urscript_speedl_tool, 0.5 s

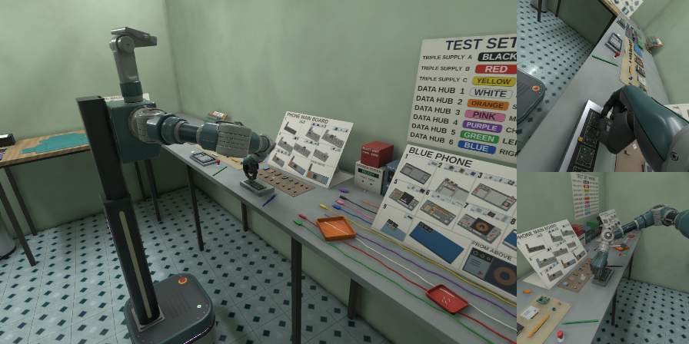R -65 533 1185, -4 100 3, -52 -4 85, 0, tips 17 35 106, 19 56 108, 7 43 71, -10 40 63, -22 40 57. Base. Camera 565, -2 39 92, 100 5 0

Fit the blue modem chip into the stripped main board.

speedl(in_tool([0.001, 0.001, 0.009, 0.00, -0.01, 0.05]), a=5)
rq_move(255)
set_thumb([0.000, 0.000, 0.000])
set_index([0.000, 0.000, 0.000])
set_middle([0.000, 0.000, 0.000])
set_ring([0.000, 0.000, 0.000])
set_little([0.000, 0.000, 0.000])
set_base([0.000, 0.000, 0.000])
